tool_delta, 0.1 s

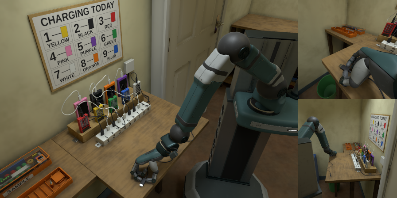R -22 752 493, -13 82 -56, -97 0 22, 8, tips 17 27 106, 19 57 108, 6 44 74. Base. Camera 749, 0 59 81, 100 0 0

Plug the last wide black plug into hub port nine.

R499499501500500500499t500501500i500499499m500501500 B500500500
